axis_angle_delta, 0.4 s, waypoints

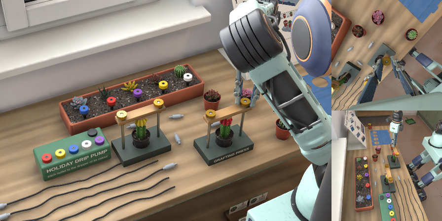R 407 -40 176, 1 2 -100, -63 -78 -2, 27. Base. Camera -477 704 1183, 64 -36 -68, -47 -88 2

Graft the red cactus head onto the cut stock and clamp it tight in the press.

position: -0.1 -0.1 -0.2; rotation: -0.08 0.03 -1.00 8.0; gripper: 1.7
base: 0.0 0.0 0.0
